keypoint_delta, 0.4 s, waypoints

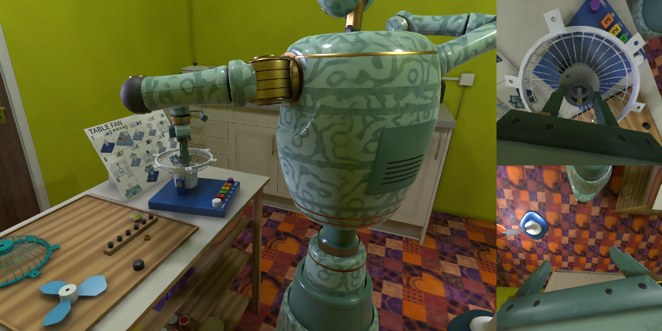R 529 172 1195, -1 100 0, -99 -1 13, 110. L -230 403 1055, 1 100 0, 31 -1 -95, 51. Base. Camera 573, 0 38 92, 100 0 0

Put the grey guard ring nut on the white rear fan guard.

R500500500 L500521499497499510503499491 B500500500
